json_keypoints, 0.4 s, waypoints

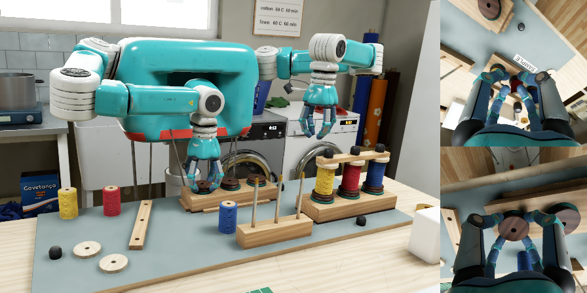R 335 -54 72, -1 -1 -100, 81 59 -1, 47, tips 0 -31 123, 31 0 123, 0 30 123, -29 0 123. L 401 231 207, -1 0 -100, -99 15 1, 22, tips 0 18 123, 18 0 123, 0 -18 123, -18 0 123. Base. Camera 1123 -358 422, -88 39 -28, 39 92 5
{"right": {"points": [336.4, -53.4, 191.9, 308.4, -73.7, 72.2, 362.4, -34.3, 71.6], "thumb": [0.0, -30.7, 123.1], "index": [31.1, 0.0, 123.2], "middle": [0.0, 29.5, 122.9], "ring": [-29.2, 0.0, 123.3]}, "left": {"points": [402.0, 231.4, 327.0, 379.9, 234.3, 207.2, 421.9, 228.0, 206.8], "thumb": [0.0, 17.7, 123.3], "index": [17.9, 0.0, 123.3], "middle": [0.0, -18.1, 123.1], "ring": [-17.5, 0.0, 123.0]}, "base": [0.0, 0.0, 0.000]}

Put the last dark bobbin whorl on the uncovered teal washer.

{"right": {"points": [342.2, -52.6, 210.1, 309.8, -76.2, 90.5, 372.6, -30.4, 89.8], "thumb": [0.0, -35.5, 123.0], "index": [35.5, 0.0, 123.2], "middle": [0.0, 34.8, 122.9], "ring": [-36.2, 0.0, 123.3]}, "left": {"points": [402.0, 231.4, 327.0, 380.4, 234.2, 207.1, 421.6, 228.0, 206.8], "thumb": [0.0, 17.6, 123.3], "index": [17.9, 0.0, 123.6], "middle": [0.0, -18.0, 123.1], "ring": [-17.5, 0.0, 123.1]}, "base": [0.2, 0.0, 0.000]}
